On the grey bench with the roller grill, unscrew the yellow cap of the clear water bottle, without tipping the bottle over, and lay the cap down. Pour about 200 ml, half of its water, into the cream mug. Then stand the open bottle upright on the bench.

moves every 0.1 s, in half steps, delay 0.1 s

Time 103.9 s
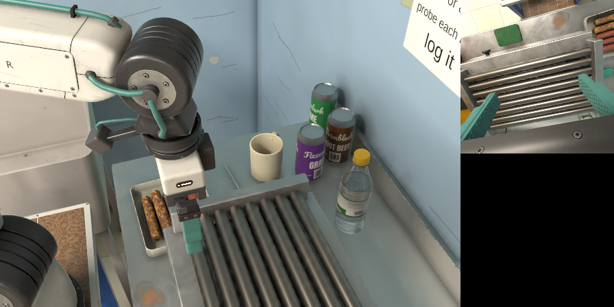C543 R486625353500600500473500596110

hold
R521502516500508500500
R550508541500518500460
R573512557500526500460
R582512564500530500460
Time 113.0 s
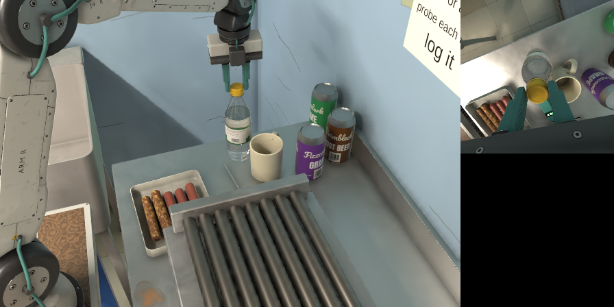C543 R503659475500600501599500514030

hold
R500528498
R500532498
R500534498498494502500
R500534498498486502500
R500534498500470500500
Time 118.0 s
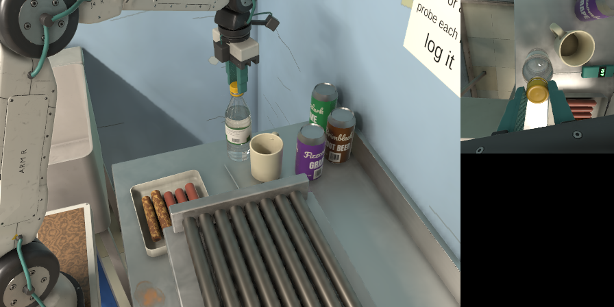C543 R504659475500600500554500416030

R498476500
R498470500
R500472500
hold
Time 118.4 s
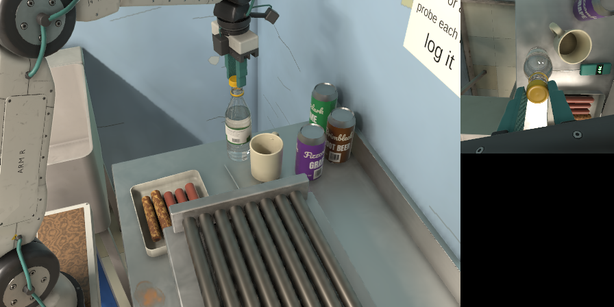C543 R503654475500600500554500416030

hold
hold
R476498494500510500500
R451500487500520500500
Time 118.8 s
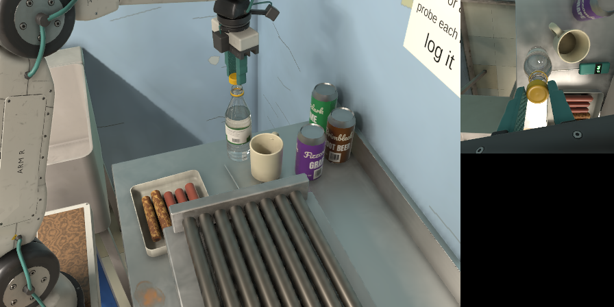C543 R503653474500600500553500415030

R433510486502528498500
R427524485500532500500
R425534485500534500500
R427544485500534502500
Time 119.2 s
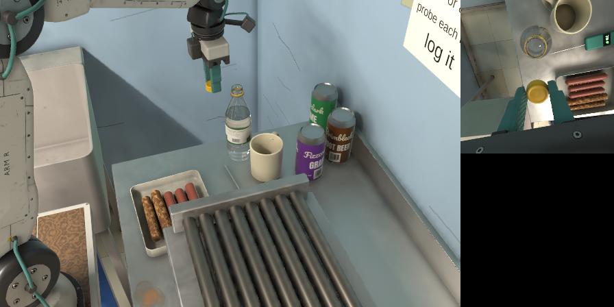C543 R488656471501600500533500406030

R431552485500534502500
R435556488500536500500
R439558488500536500500
R443560489500534500500
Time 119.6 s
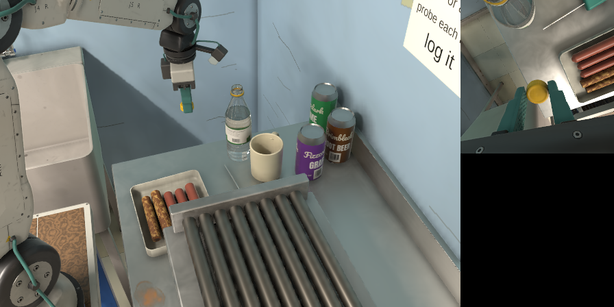C543 R473668468500600500507500400030

R445566489500534500500
R449568491502534500500
R457572492502536500500
R465576493500536500500
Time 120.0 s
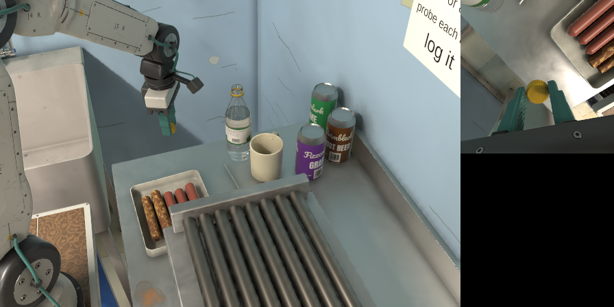C543 R462683466501600500480500402030

R473580493500534500500
R480580496500532500500
R488574499500526500500
R494564499500518500500
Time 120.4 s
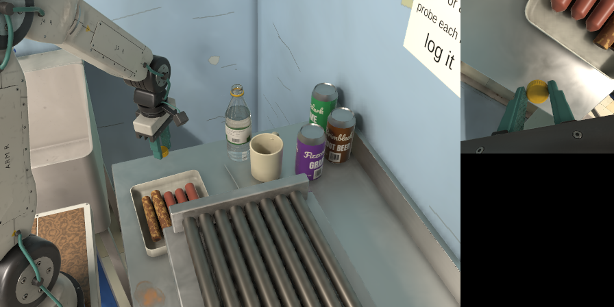C543 R456701465501600500456500410030

R498546498
R500528500500502500516
R500514500
hold
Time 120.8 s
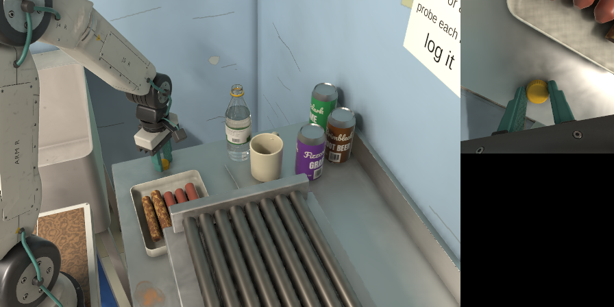C543 R456710465501600499451500413030

hold
hold
hold
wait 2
R500480500
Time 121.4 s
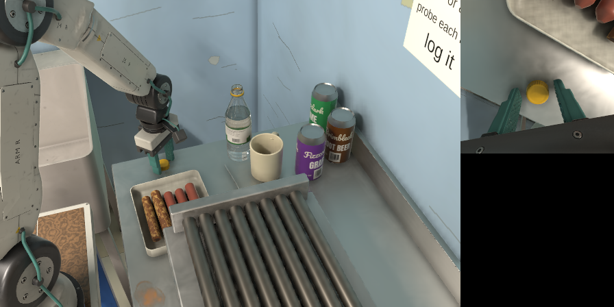C543 R456710465501600500451500413046

R502460500498500496535
R508456501493500485500
R516464502486498475500
R526468506483498468500
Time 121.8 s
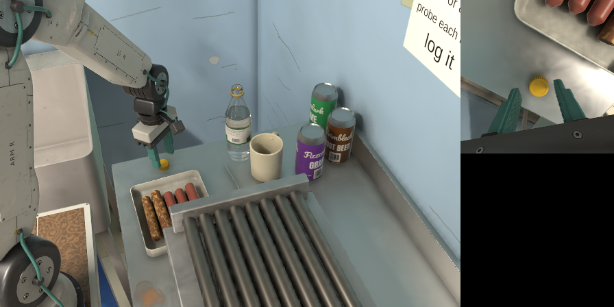C543 R457703465506600498451501413046

R533472511483498466500
R537476514483498466500
R539478514483498466500
R541480514483498466500
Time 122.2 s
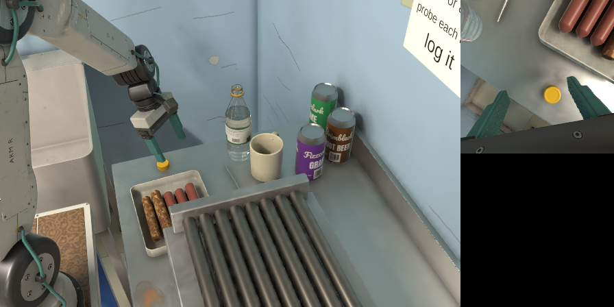C543 R463697467530594485453501412081

R541482514483498466500
R541482514483498466500
R541484514483498466500
R541484514483498466500
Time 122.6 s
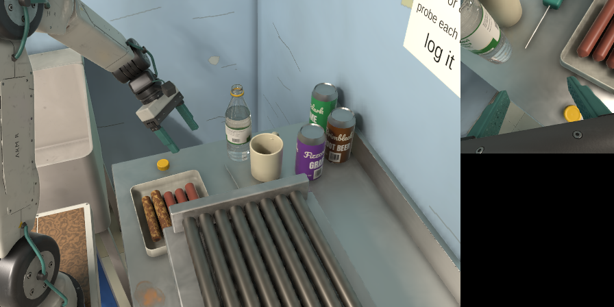C543 R474692470555579473454502411081

R541482514483498466500
R541482514483498466500
R539484514483498466500
R539484514483498466500
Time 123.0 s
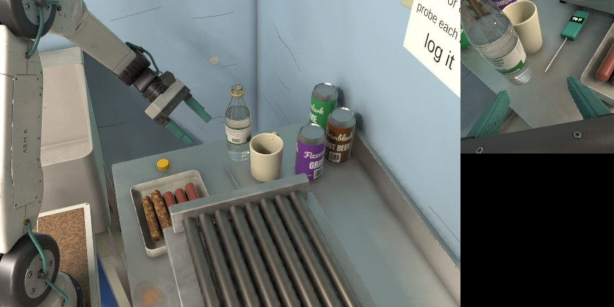C543 R482689473571562466456501410081

R539482514483498466500
R539482514485498466500
R537482514485498468500
R531486511487498473500
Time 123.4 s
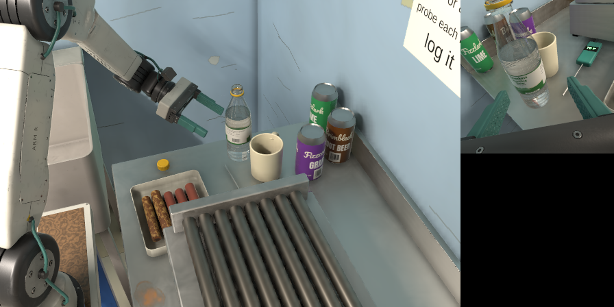C543 R490685476584537461457501410081

R523490508490498479500
R512494505493498487500
hold
R500500500500500500500
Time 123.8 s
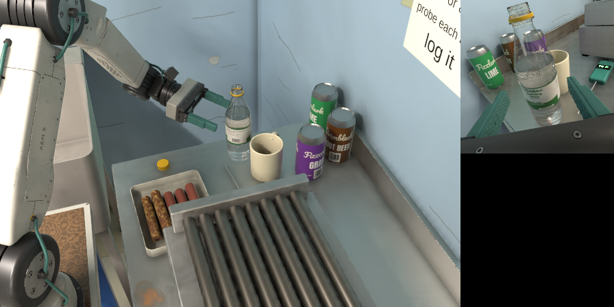C543 R495683478589521460459500409081

hold
R502500498
R517506490
R534514481
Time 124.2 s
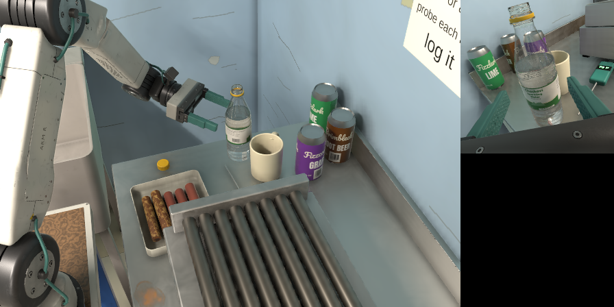C543 R496683478589520460459500409081

R546520476
R549520474
R542516478
R532512485
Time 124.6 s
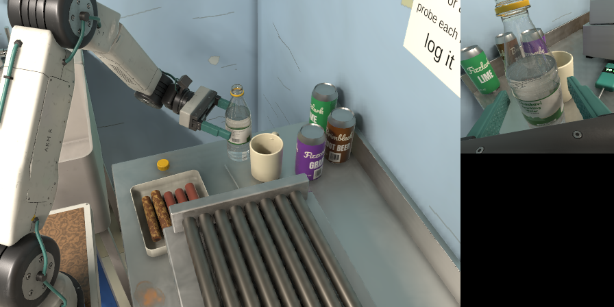C543 R505687473589520460459500409081

R517506494
R504502498
hold
R500500500500500500473
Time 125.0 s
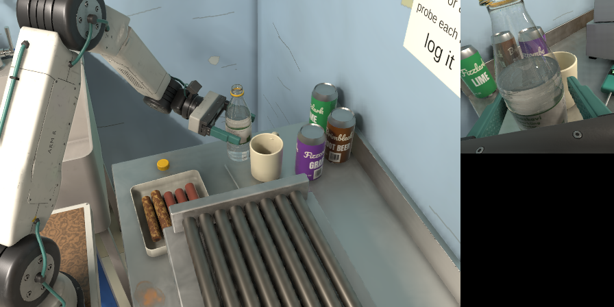C543 R509688471589520460459500409081

hold
hold
hold
hold
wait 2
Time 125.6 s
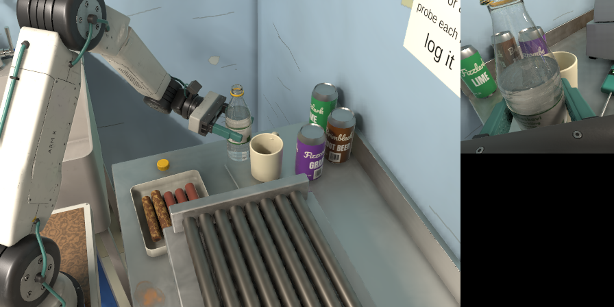C543 R509688471589520460459500409059

hold
R500484500502498500494
R500468502506496499500
R502466504515490493500
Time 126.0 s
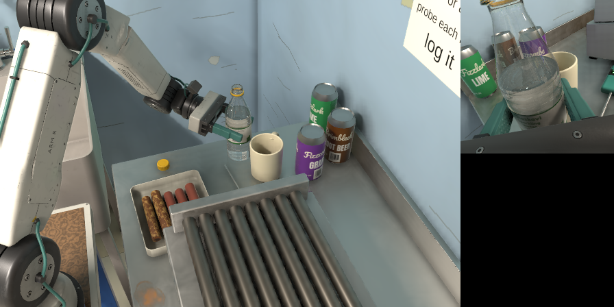C543 R509687472589521460459501409059

R501476508521484490500
R501482510527480490500
R503484512529478491500
R505488515529478491500
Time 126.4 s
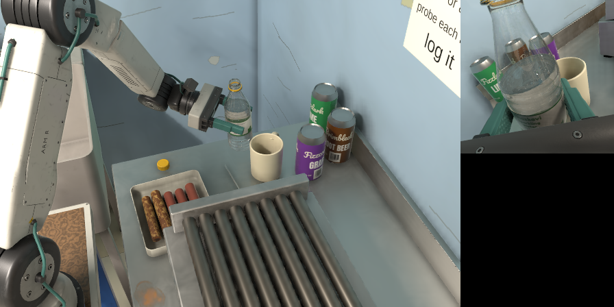C543 R509682473594521473470517406059

R504492518529480493500
R504494520531480495500
R504496522530478497500
R506498523530478497500
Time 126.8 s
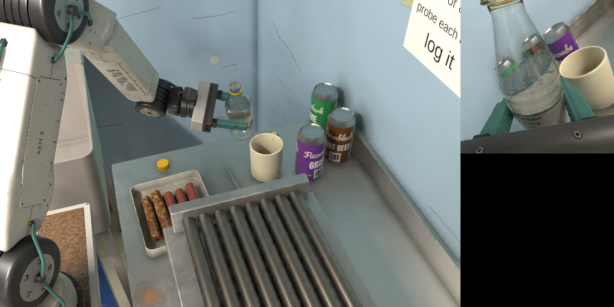C543 R511680477598519493486540409059

R506498521530478497500
R504500520530478499500
R504500520530480501500
R504502520530480503500
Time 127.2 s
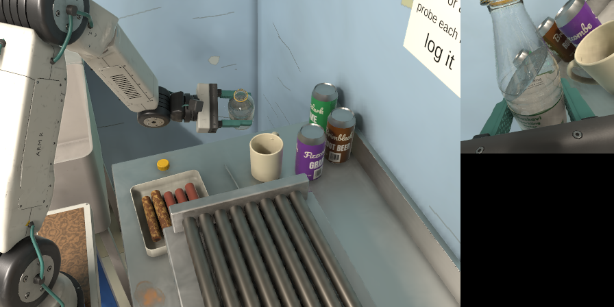C543 R512680482598516514502560420059

R504502520530478503500
R504500518530478505500
R502500518530478505500
R502502518529480507500
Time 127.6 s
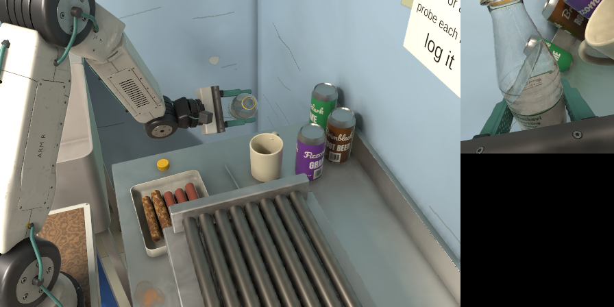C543 R513681487593513533511577437059

R502504518527480509500
R502500516524484506500
R501498512520488506500
R499498506512492503500
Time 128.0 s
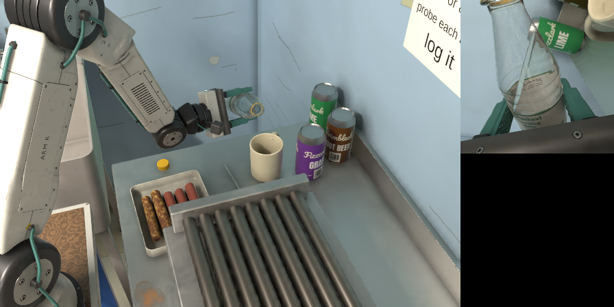C543 R513682491587510549515588456059

hold
hold
hold
R500502502510500503500
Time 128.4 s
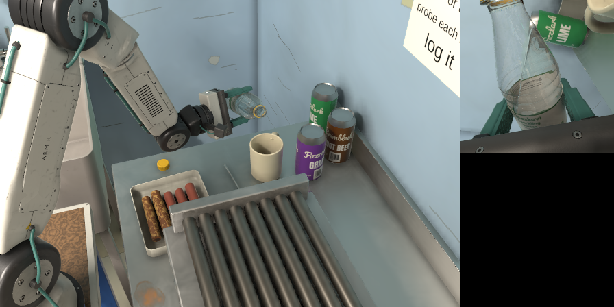C543 R513682492585509552515591461059

R500506504520500506500
R500508504523500508500
R498504504523500510500
R498498504521500508500
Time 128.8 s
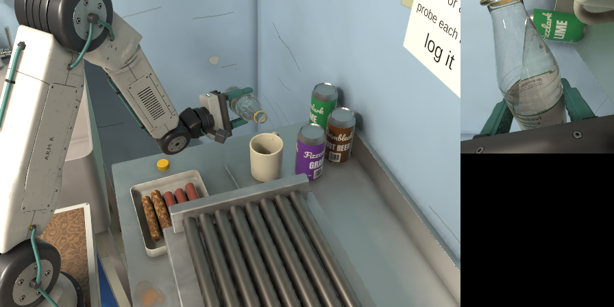C543 R513683492585506553511595472059

R500494502516500505500
R500492500512500505500
R500492500510500503500
R500494500508500503500
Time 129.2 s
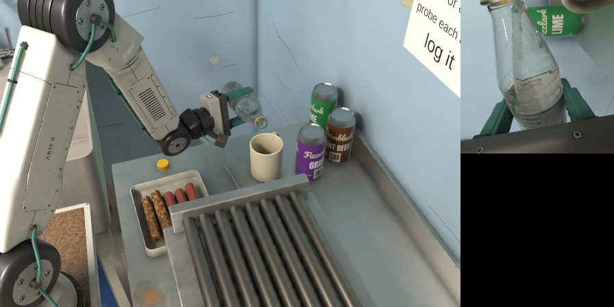C543 R513683493584504553506598484059

R500496500506500503500
R498496500506500503500
R498496500
R500496500504500500500
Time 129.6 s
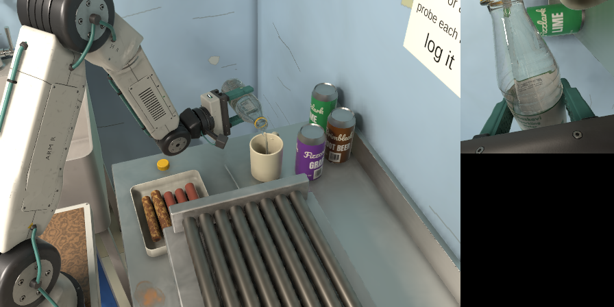C543 R513682493584503554504599489059

R500496500504500500500
R500496500504500500500
R500494498504500500500
R500494498504500502500
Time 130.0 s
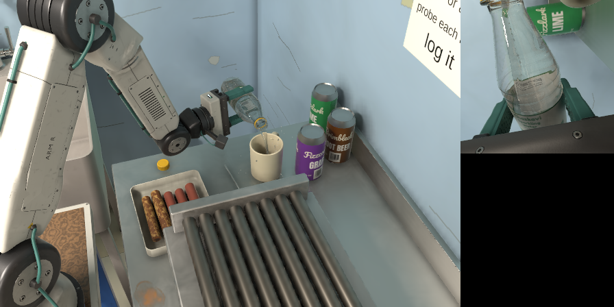C543 R513681493584502554504600491059

hold
R500496500502500500500
R500496500504500500500
hold
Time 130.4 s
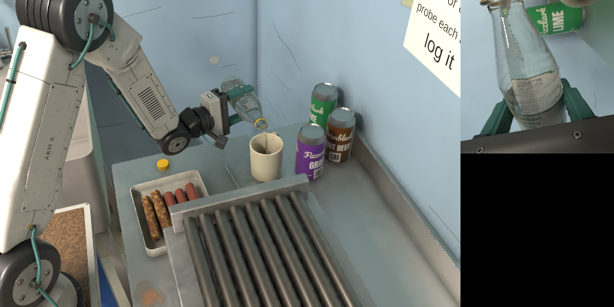C543 R513681493584501554503600493059

R500496500502500500500
R500496500502500500500
hold
R500496500502500500500
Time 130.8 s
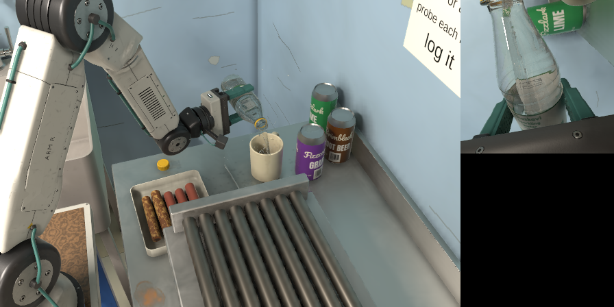C543 R513680493584501554502600495059

hold
R500496498502500502500
R500498498504500502500
R500496500
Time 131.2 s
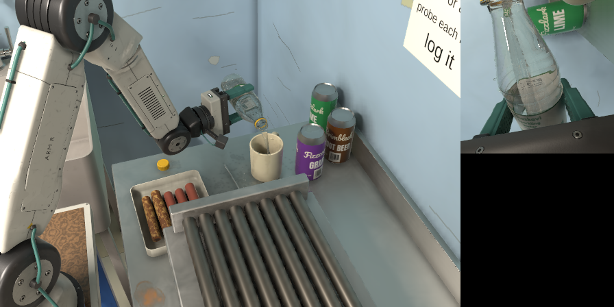C543 R513680493584501554501600496059

hold
R498496500502500500500
hold
R500496500502500500500
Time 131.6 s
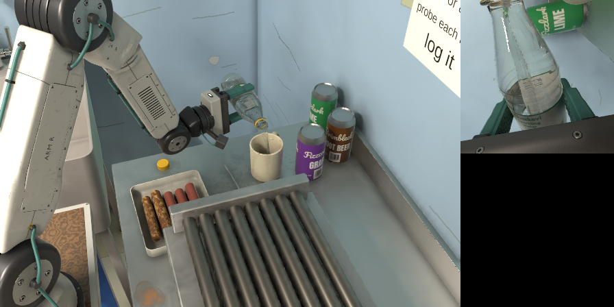C543 R513680493584500554501600498059

hold
R500496498502500500500
hold
R500498500502500500500
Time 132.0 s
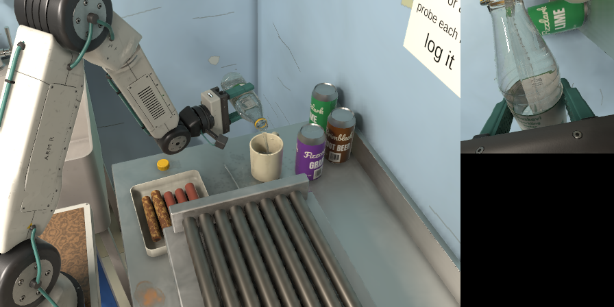C543 R513679493584500554501600499059

R500498500504500502500
hold
R500496500
R500496500502500500500
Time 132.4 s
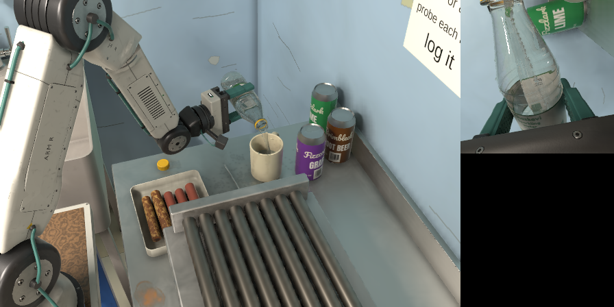C543 R513679492584500554500600501059

hold
R500498500502500500500
R500496500
R500496498502500500500
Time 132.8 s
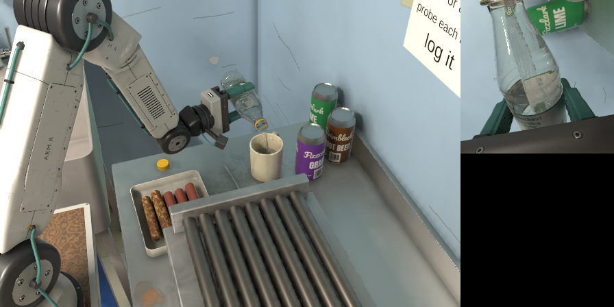C543 R513679492584499554499600502059

hold
R500498500502500500500
hold
R498498500502500502500
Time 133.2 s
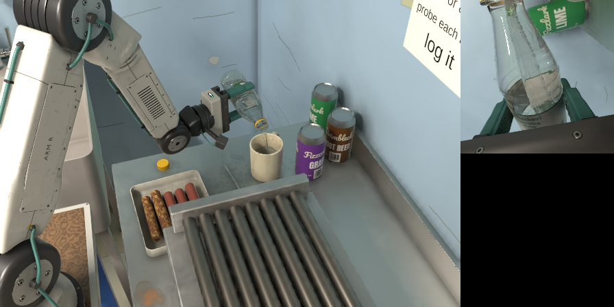C543 R513678492584499554499600503059

hold
R500502500498500498500
R500508500490500495500
R500514502482500494500
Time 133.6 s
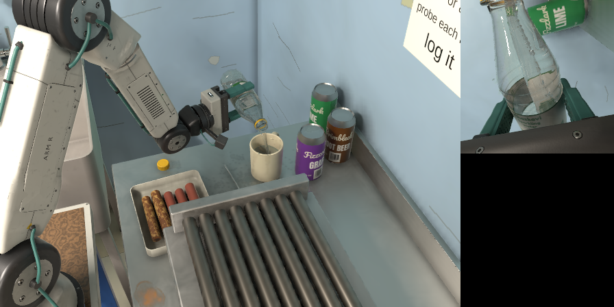C543 R513678492584499554499600503058

R500520502477500492500
R500520500473500489500
R500514498473500489500
R500506498475500490500
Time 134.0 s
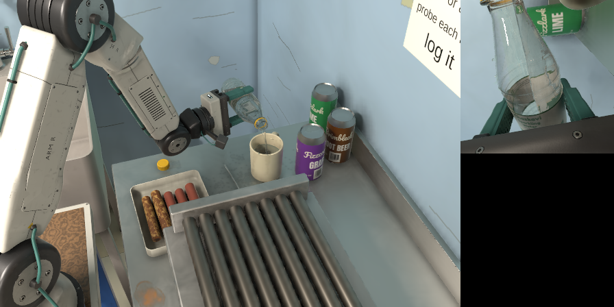C543 R513682493584503554505599486058

R500500496475500490500
R501494494475500492500
R503490494477500492500
R502490496486500495500
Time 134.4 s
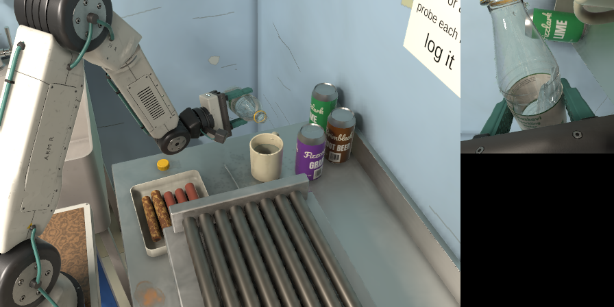C543 R513683492585507553513593467058

hold
hold
hold
R496498496492508497500
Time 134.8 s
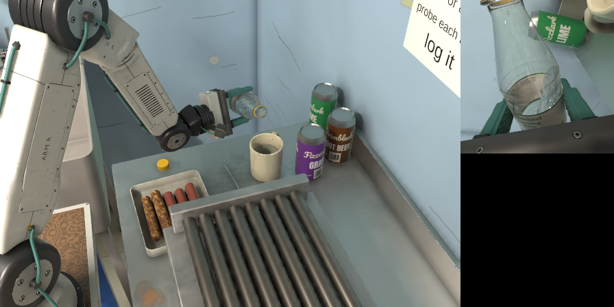C543 R513682491585509552515591461058

R495496489482514494500
R495494485479518492500
R496494482474522494500
R496494482473524493500
